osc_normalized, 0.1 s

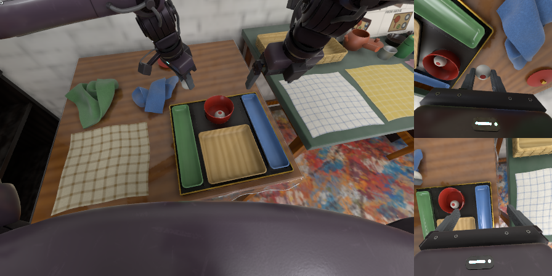R 476 -171 861, 33 7 -94, 20 -98 -1, 110. L 552 67 791, 18 -20 -96, 74 67 0, 35. Base. Head 0 60. Camera 122 0 1169, 50 0 -87, 0 -100 0

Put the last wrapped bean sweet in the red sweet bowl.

[0.000, 0.000, 0.000, 0.000, 0.000, 0.000, -1.00, -0.037, -0.056, 0.001, 0.002, 0.000, 0.105, 0.41, 0.000, 0.000, 0.000, 0.000, 0.000]
